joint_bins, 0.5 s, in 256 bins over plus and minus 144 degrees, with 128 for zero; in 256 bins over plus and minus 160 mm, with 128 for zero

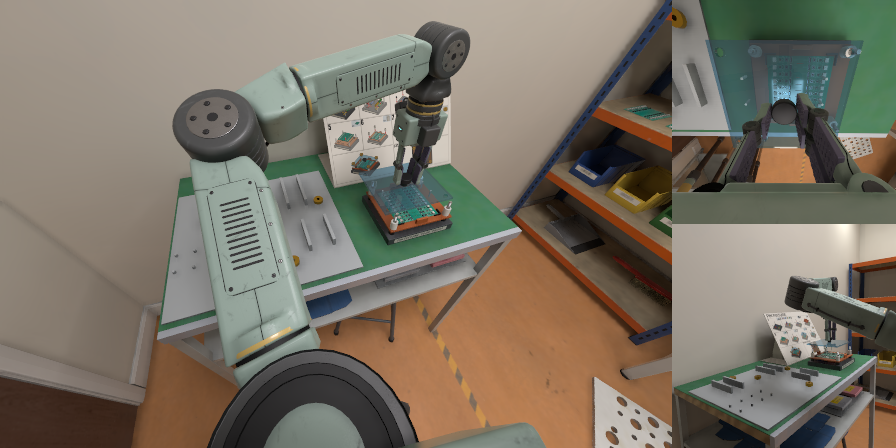R joints -18 112 82 91 68 98 -83, 670 -269 145, 0 1 -100, 12 -99 -1, 30. Torso joints 556. Base. Camera 233 -16 504, 66 -13 -74, -19 -98 0

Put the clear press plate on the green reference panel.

131 127 130 126 129 127 128 0 128 128 128 128
